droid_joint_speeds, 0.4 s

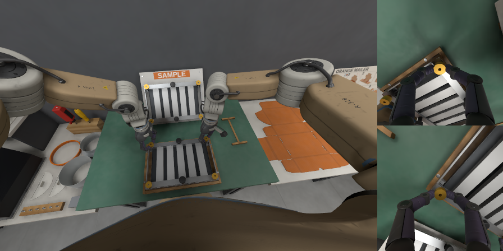R joints 84 12 -105 82 -73 -4 35, 397 -142 51, 0 0 -100, -57 82 0, 18, tips 0 -17 145, 0 17 146. L joints 96 4 -128 84 -52 10 -42, 402 133 52, -1 0 -100, 84 -55 0, 18, tips 0 17 145, 0 -18 146. Torso joints 606. Base. Camera 92 -10 605, 58 -8 -81, -14 -99 0

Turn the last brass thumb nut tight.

[0.00, 0.00, -0.02, 0.01, 0.01, 0.00, 2.16, 0.98, 0.000, 0.000, 0.000, 0.000, 0.000, 0.000, 0.00, 0.01, 0.00, 0.02, 0.01, -0.01, -2.04, 0.98, 0.000, 0.000, 0.000, 0.000, 0.000, 0.000, 0.002, 0.000, 0.000, 0.000]
